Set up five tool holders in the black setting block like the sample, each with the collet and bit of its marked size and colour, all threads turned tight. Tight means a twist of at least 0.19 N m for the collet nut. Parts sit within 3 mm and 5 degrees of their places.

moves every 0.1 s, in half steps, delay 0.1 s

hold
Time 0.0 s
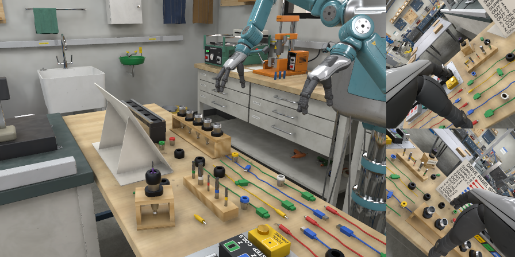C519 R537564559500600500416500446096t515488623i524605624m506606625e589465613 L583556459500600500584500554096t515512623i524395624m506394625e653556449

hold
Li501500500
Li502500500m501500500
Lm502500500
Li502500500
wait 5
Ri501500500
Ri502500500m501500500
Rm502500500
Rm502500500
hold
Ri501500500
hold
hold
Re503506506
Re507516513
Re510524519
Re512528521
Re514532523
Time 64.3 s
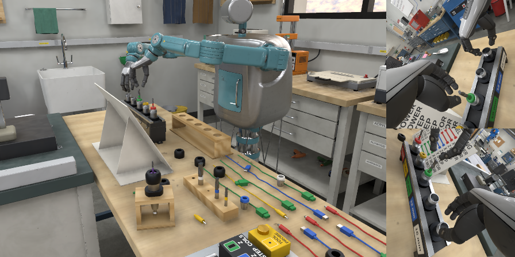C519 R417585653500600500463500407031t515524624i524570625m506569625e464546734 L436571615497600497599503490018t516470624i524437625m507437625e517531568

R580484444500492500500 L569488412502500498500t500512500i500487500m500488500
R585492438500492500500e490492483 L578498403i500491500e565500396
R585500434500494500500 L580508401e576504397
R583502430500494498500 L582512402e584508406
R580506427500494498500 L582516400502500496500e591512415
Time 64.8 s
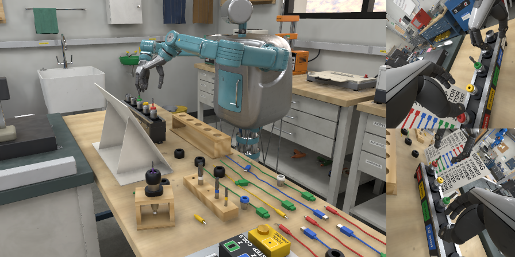C519 R440583635499600501470500405032t515523624i524570625m507570625e460545728 L457570589497600497599503490048t515485624i524422625m507422625e536530537

R576508425498492500500 L582518400
R574512423498492500500 L580522399
R570514421500494500500 L580524401
R566516418500494500500 L580524401
R565516416500494500500 L580526401
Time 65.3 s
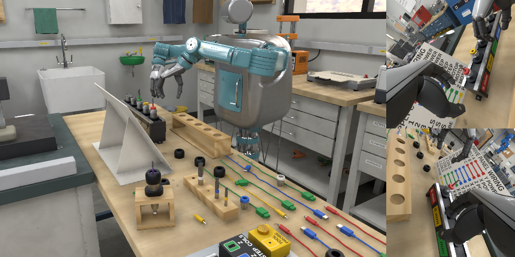C519 R458585616499600500475500403032t515523624i524570625m507570625e456546714 L477575565498600498599502490048t515485624i524422625m507422625e558535522

R561518414500494500500e493506407 L580526403e613514473
R559520411498492500500e499506405 L580528403500500496500e612510485
R555520411498492500500 L578530403e609514493
R551524411500494500500 L578532405e602514502
R545526408500494500500 L578534405502498498500
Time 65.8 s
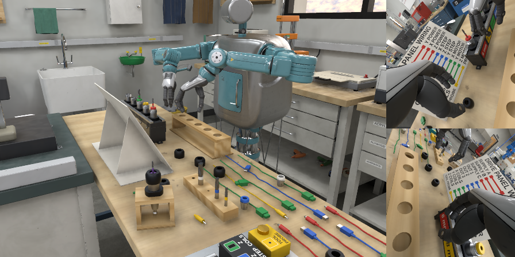C519 R474591593500600500481500402032t515523624i524570625m507570625e454549688 L498583539499600499599501490048t515485624i524422625m507422625e589539516

R543526406498494500500 L578534405
R539532405498494500500 L578538405
R534534405498494500500 L576540405
R527538408498494500500 L573546409
R520542418498494502500 L569550416
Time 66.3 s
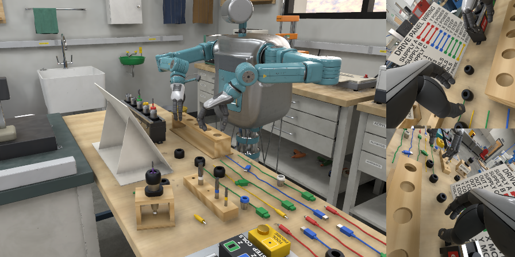C519 R485600565500600501487501401032t515523624i524570625m507570625e465554659 L520594511499600500600501491048t515485624i524422625m507422625e614542521

R512544439498494502500 L555552435500500498500
R504540460 L536546457
R500524482498498500500e509506487 L516528479
L505510492
hold
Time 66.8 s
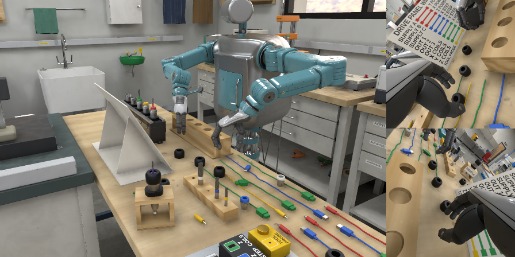C519 R487608556500600500490500400032t515523624i524570625m507570625e471557650 L529603501500600500600500491048t515485624i524422625m507422625e618542522

hold
hold
B500505500
B501512500
B502521500
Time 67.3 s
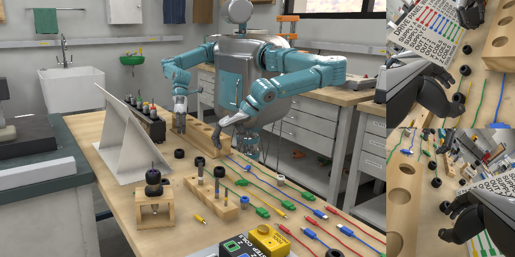C519 R487607554500600500490500400032t515523624i524570625m507570625e472557649 L530603499500600500600500491048t515485624i524422625m507422625e619543520

B503529500
B504537500
B505544500
B506550500
B506555500
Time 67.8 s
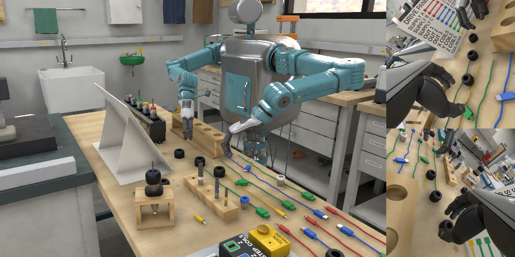C519 R496607534500600500490500400032t515523624i524570625m507570625e480557629 L538603479500600500600500491048t515485624i524422625m507422625e627543500

B506560501
B506564501
B507566500
B507568500
B507568500
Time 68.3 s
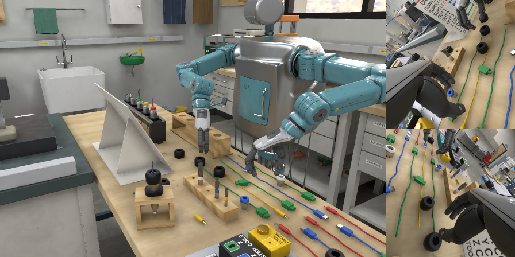C519 R509607504500600500490500400032t515523624i524570625m507570625e492557603 L551603450500600500600500491048t515485624i524422625m507422625e639543474

B507567500
R500500500 B507566500
B507563501
B507559501
L500500502 B506554500
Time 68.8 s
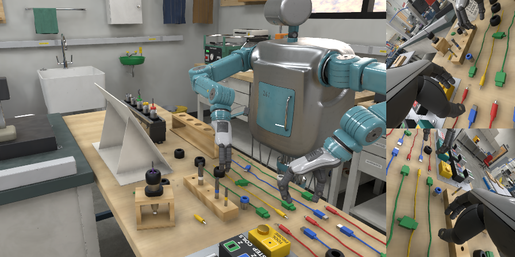C519 R525608467500600500491500400032t515523624i524570625m507570625e509557562 L568603413500600500600500491048t515485624i524422625m507422625e656543434

B505549500
B504542500
B504535500
B503528500
B502520500
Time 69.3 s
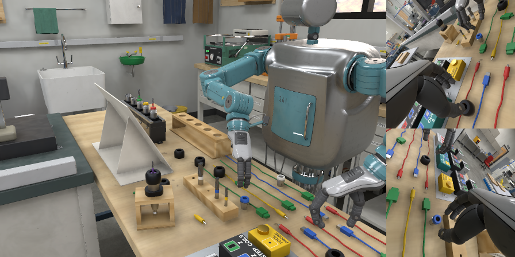C519 R533608448500600500491500400032t515523624i524570625m507570625e517557544 L576603394500600500600500491048t515485624i524422625m507422625e664543416

B501511500
hold
hold
hold
hold
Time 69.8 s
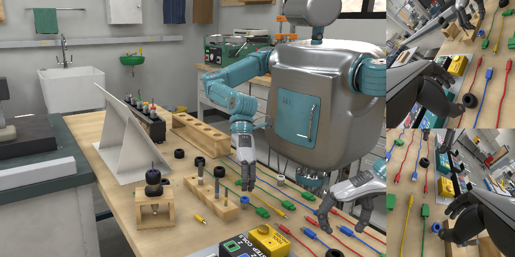C519 R535607445500600500490500400032t515523624i524570625m507570625e519557539 L577603390500600500600500491048t515485624i524422625m507422625e666543411

hold
hold
hold
R498526500 L496528500
R496552500t500502500i499498500m500498500 L494558497500502500500
R498560500m500499500 L494572497
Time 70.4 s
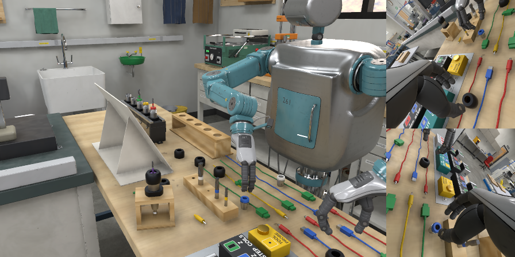C519 R535611444500600500490500400032t515523624i524570625m507570625e520560539 L577607390500600500600500491048t515485624i524422625m507422625e665544410

R500550500t501509498i499496499m500497499 L496570500t500497500i500502500m500502500
R500530500500502500500t500503500i500496500m500497500 L498562500t500495500
R500510500t500507501i500491500m500492501 L500548500t500497500i500502500
Rt500499500i501500500m500500501 L500528500t500495500i500507500m500505500
Rt501511497i499496498m499496498 Li500505500m500505500
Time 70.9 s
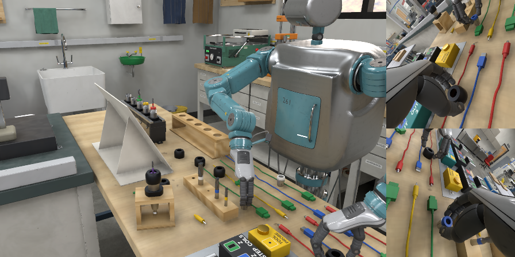C519 R535620444500600500490500401022t516528624i524565625m507566625e522564539 L576622390500600500600500490043t516481624i524423626m507424625e661547409

Rt502520493i498493497m499493496 Lt499496500i500505500m500505500
R500498500t502522493i498490497m499491496 Lt499501500i500501500m500502500
R500482502t502521493i499488497m500490497 Lt500491499i500505499m500504499
R497462506i499487496m500489496 L500494500t502481496i499510498m499508497
R490452519500502500500i498486496 L500466502t502473493i499513497m499512496
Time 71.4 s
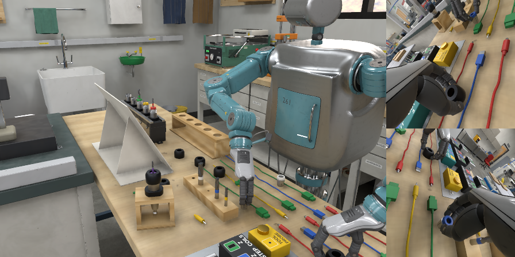C519 R535618445500600500490500401017t516533623i523565625m506565624e521563540 L576623390500600500600500490036t515480624i524428626m507428625e661547409

R480450538e464470535 L498430504
R470446559500502500500t502521492 L494400516500502502500t502474492i498514497m500514496
R465442573500504500500 L487384527
R460442580 L480382542i498514496
R460444582502504498500 L472386556
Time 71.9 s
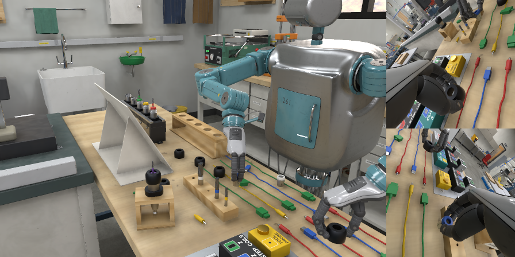C519 R528603458500600499487499401017t516532623i524564625m506564624e509555555 L574601394499600500599501489033t515477624i524430626m506429625e666542411

R458444584502504498500e466468581 L467396571502496498500t503476493m500513496
R457446586502504500500e469464585 L462406583502490498500t503476493i498512497m500512496
R457448586500504500500 L457416592500470500500t503477493
R457450586500504498500 L454426598500448500500m499511496e446486481
R455450586502504498500 L450432602500436500500t502478494i498511497e412478477
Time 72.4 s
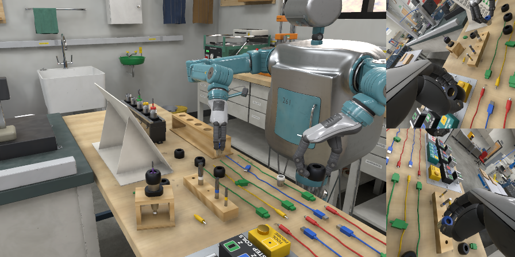C519 R518590479500600499484499401017t516532623i524564625m506564624e503549573 L566577412500600500600500500033t516477624i524430625m507429625e661541409

R455450586502504500500 L449438606502432500500e373470479
R457452586502504500500 L447446609502432500500e344460489
R457452588502504500500 L447452611502432502500e322444513
R455454588500504498500 L447458613500432500500
R455454588500504498500 L446462615500434500500t502477493i498512497e332392576
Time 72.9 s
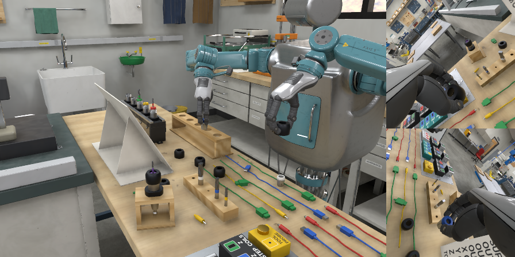C519 R506577502499600500480500402017t516532623i524564625m506564624e502542597 L553562440500600500583500556033t516477624i524430625m506429625e626531406

R455454588502504500500 L444466617500434500500e361362609
R457454588502504500500 L446470617500432500500e384364637
R457458588500504500500 L446478619500432500500t502475493i499513497m500512496e404384659
R455460588500504500500 L444482619500434500500e425408673
R457464586500504500500 L444486615500436502500e427456668
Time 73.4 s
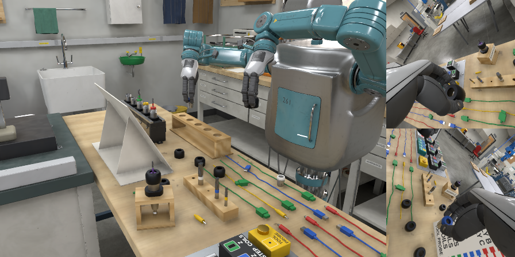C519 R495565525500600500476500403017t516532623i524564625m506564624e509539617 L538553471501600500535500594033t516477624i524430625m506429625e590500437

R460468580500504500500 L449494610500440502500e426512639
R468482563 L459506588502452502500
R478494544502502500500 L470514561502466500500
R490500521 L485510531500482500500
R497500506 L497504510500494502500t501476493m500511496
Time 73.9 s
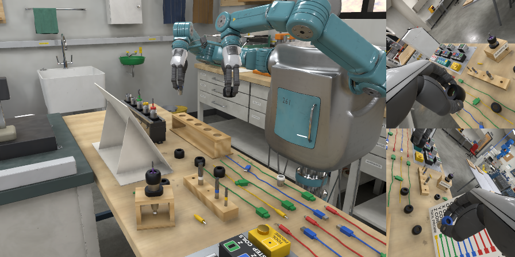C519 R485559544500600499474499404017t516532623i524564625m506564624e515538629 L526553496500600500486500599033t516477624i524430625m506430625e574500471

R500500500
hold
B500499500
B500496500
Rt501521492m500490497 B501490500
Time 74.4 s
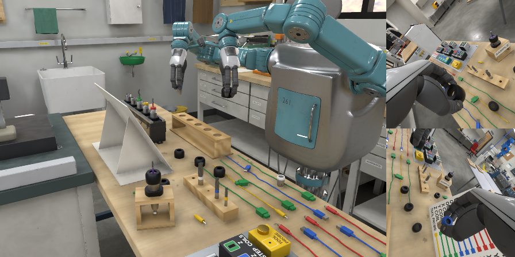C519 R485559545500600500473500404017t516532623i524564625m506564624e516538630 L526554498500600500483500599033t515477624i524430625m506429625e573501473

B501482500
Lt503477494 B501475500
B502468500
L500500502 B502461500
B503455500
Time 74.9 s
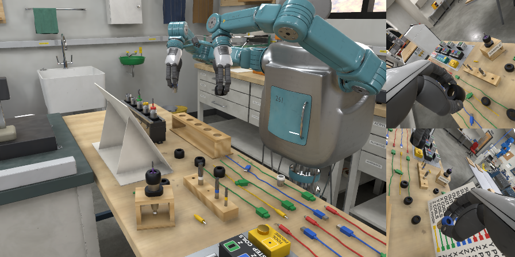C519 R478559556500600500473500404017t514532623i523563625m506564625e507538643 L519554509499600500484500599033t515477624i524430625m506429625e564501486

B503450500
B503446500
B503441500
B504437500
B504434501
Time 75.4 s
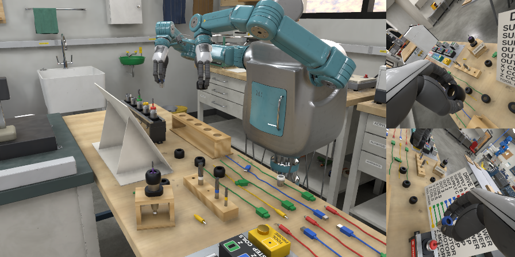C519 R464559578500600500473500404017t514532623i523563625m506564625e494538663 L504554531499600500484500599033t515478624i524430625m506430625e551501506

B504432501
B504431500
B504430500
Rt504521492m499489495 B504430500
B504431500
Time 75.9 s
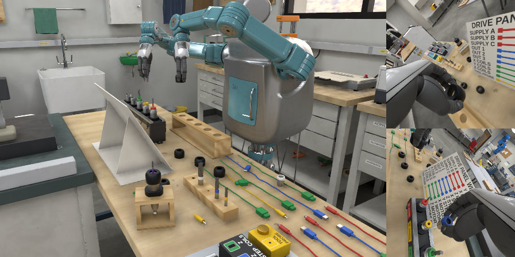C519 R443559610500600500474500404017t514532623i523563625m506564625e473538695 L484554563500600500483500599033t515478624i524430625m506430625e531501538

B504433500
B504435500
B503438500
B503442500
B503446500
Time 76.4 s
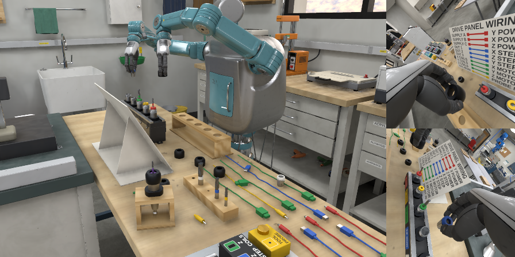C519 R422559641500600500474500404017t515532623i523564625m505564625e453538726 L463554594500600500483500599033t515478624i524430625m506430625e511501569

B503451500
B503457501
B502463501
B501469500
B501476500
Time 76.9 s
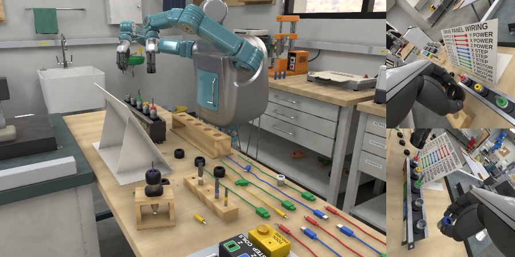C519 R408559663500600500474500403017t515532623i523564625m505564625e439538748 L449554616500600500483500599033t515478624i524430625m506430625e496501591

B501484500
B501491500
hold
hold
hold
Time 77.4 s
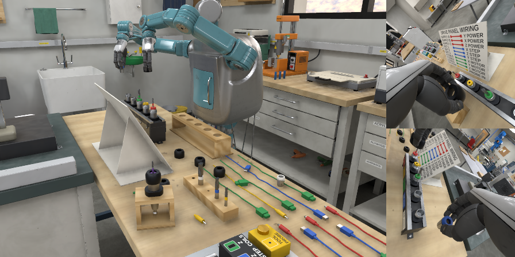C519 R404559670500600500474500404017t515532623i523564625m505564625e434538754 L445554623500600500483500599033t515478624i524430625m506430625e492501598

R500508500e494518495 L500508500e496510498
R498526500e489548491 L498524500e492526495
R496544498e485572486 L496542498e491540493
R496552498500500498500e485580486 L496550498500500498500e489544491
R500550500e489572491 L500550500e489542493
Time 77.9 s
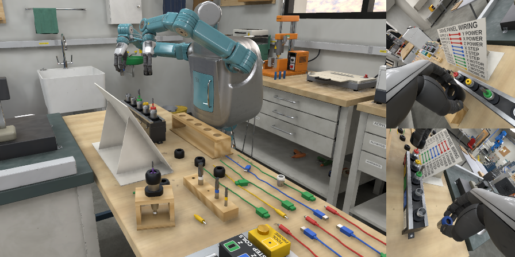C519 R404566669500600500474500403017t515532623i523564625m505564625e432551752 L444561622500600500483500599033t515478624i524430625m506430625e490508596

R502544502e489566493 L502546502e491538493
R502538502e487564491 L502538500e493536493
R502526500e485560486 L502524500500500502500e495530493
R502510500500500502500e489538487
Re495514491
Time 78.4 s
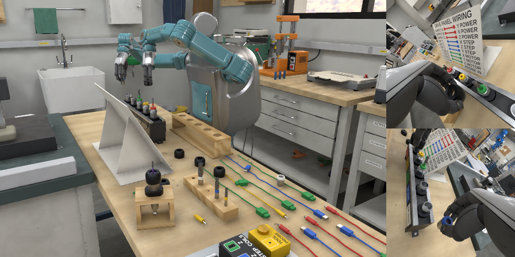C519 R404576670501600500474500403017t515532623i523564625m505564625e429565750 L445570622500600500483500599033t516478624i524430625m506430625e488516595

hold
R500500500
hold
L496498498500498500500
L481490492500496500500e501496514
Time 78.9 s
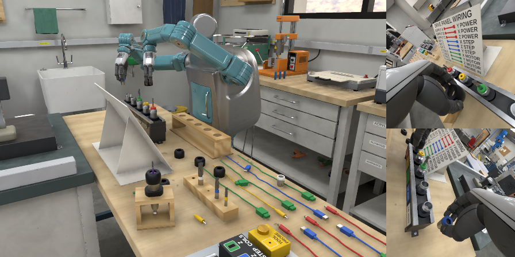C519 R404576670500600500474500403017t515532623i523564625m505564625e429567749 L445570622500600500483500599033t516478624i524430625m506430625e488516595

L463484486500494500500e500496524
L452486481500492500500i497513497m501510497e493504529
L454496481500490500500e489514527
L467510487500492500500e488518519
L481520492500494500500e487520507
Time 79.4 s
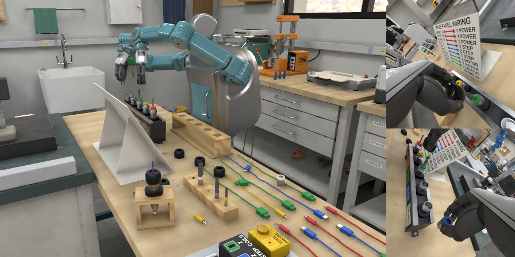C519 R404575670500600500474500403017t515532623i523564625m505564625e429567749 L436568619500600500477500597033t516478624i523430626m507429625e487517600

hold
L498504500
Rt502521492i498486495m501490496
hold
L500504500
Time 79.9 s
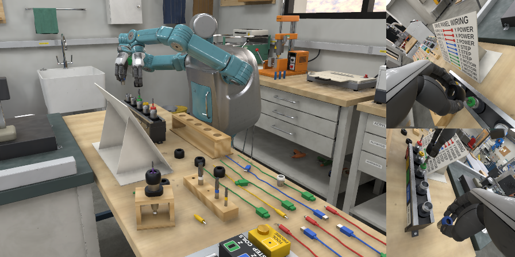C519 R404576670500600500474500403017t515532623i524563625m506564625e429566749 L433571618500600500475500597033t516478624i523430626m507429625e485520601

L502518498e495512487
L502534498498502502500e490522481
L500542498e486530481
L500542500500500500500e485530486
L500540500e489526489
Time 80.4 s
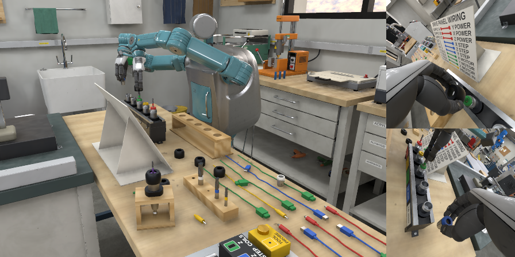C519 R404576670500600500474500404017t515532623i524563625m507564625e429567749 L433578618500600499475501597033t516478624i523430626m507429625e483526598

L500540500e489528489
L500538500e489532487
L500536500
L500532500
L502524500500510500500e493520485
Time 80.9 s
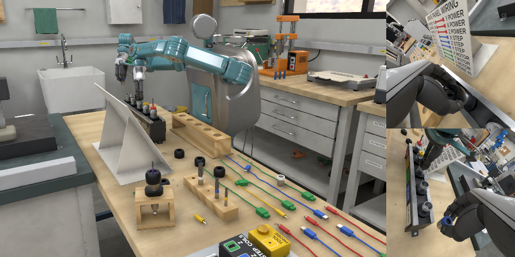C519 R404576670500600500474500403017t515532623i524563625m507564625e429567749 L433588618500600500475500597033t516478624i523430626m507429625e480533595

L500512500500548500500e504506462
Rt504522492 L500504500500586500500
L500502500500604500500e519492426
R500500500 L500502500500606500500
L500502500500606498500
